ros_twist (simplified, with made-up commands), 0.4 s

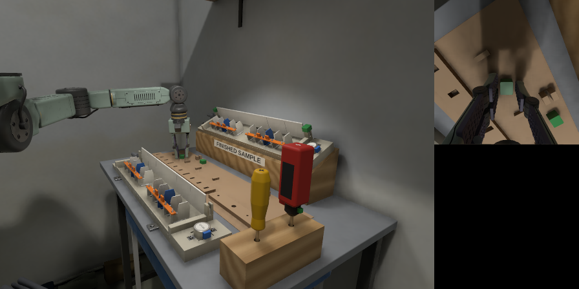R 792 222 22, 5 0 -100, 82 -57 4, 27. Base. Camera 276 -689 339, 59 76 -26, 79 -61 1

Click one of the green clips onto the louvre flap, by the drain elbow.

twist: {linear: {x: -0.001, y: 0.001, z: 0.026}, angular: {x: 0.00, y: 0.00, z: 0.00}}
gripper: {position: 0.027}
cmd_vel: {linear: {x: 0.000, y: 0.000}, angular: {z: 0.000}}
